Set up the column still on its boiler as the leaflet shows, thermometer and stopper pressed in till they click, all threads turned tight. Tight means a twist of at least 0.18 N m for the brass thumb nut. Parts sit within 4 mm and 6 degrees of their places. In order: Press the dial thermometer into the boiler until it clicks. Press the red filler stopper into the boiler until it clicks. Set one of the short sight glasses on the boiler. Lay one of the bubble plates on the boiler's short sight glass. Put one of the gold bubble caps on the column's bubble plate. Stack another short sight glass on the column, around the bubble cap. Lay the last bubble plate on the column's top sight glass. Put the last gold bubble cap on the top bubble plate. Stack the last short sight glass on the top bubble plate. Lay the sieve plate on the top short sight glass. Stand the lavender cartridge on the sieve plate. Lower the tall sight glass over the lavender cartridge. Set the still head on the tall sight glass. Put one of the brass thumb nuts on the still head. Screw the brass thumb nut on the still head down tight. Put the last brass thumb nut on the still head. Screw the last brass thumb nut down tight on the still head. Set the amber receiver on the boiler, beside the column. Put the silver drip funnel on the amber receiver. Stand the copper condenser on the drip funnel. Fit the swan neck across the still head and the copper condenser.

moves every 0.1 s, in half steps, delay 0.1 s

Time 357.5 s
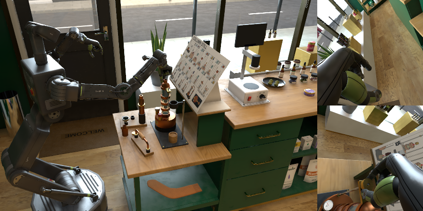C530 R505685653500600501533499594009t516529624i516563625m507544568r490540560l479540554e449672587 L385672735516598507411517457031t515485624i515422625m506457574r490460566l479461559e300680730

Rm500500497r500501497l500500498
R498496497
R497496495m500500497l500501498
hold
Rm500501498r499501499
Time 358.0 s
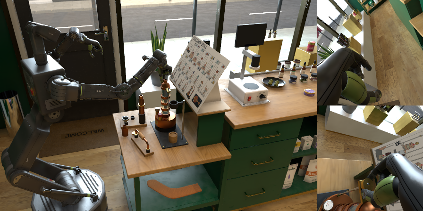C530 R505685653500600501533499594009t516529624i516563625m507544564r490541557l479540552e449672587 L385672735516599507411517457031t515485624i515422625m506457574r490460566l479461559e300680730

hold
Rm500501499r500501499l500501499
R498496497500508500500
R498496497500522500500
R498496497500532500500r499502499
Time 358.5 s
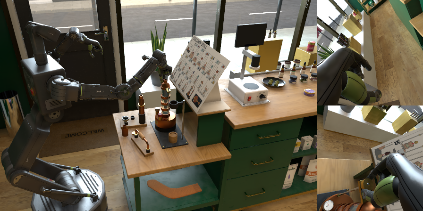C530 R505685653500600500540500591010t515529624i516563625m507545563r490542556l478541551e449673586 L385672735516598507411517457031t515485624i515422625m506457574r490460566l479461559e300680730

R498496497500536500500
R499496496500538500500e499508491
R499496496500538500500
R499496496500538500500
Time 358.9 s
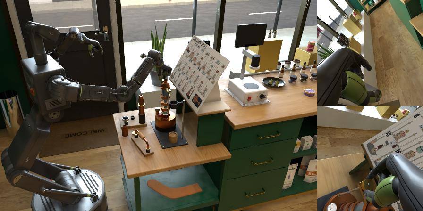C530 R504685654500600500564500577009t509530623i517563625m507545563r489543556l478542551e448676585 L385672735516599507411517457031t515485624i515422625m506457574r490460566l479461559e300680730

R501496494500538500500t512537482
R501496494500538500500
R500496493499538498500t516537482
R500496493499540498500
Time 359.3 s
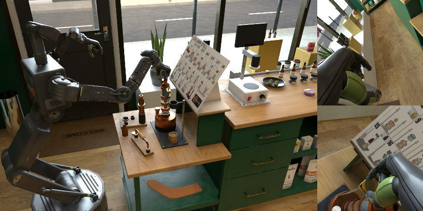C530 R504685654500600501582499557008t505531622i518562625m507545563r489543556l478542551e448677586 L385672735516599507411517457031t515485624i515422625m506457574r490460566l479461559e300680730

R502496492498540501500t519537482
R502494492498530501500
R499494491498516501500t520538481
hold
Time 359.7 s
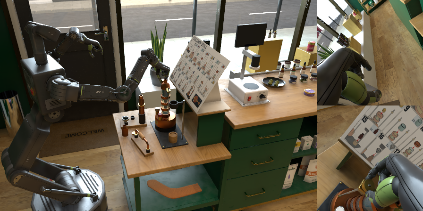C530 R504685654500600501592500540008t506531622i518562625m507545563r489543556l478542551e447677588 L385672735516599507411517457031t515485624i515422625m506457574r490460566l479461559e300680730

Rt521538481i505464480
hold
R498496494t522538481
R498496497500500500500
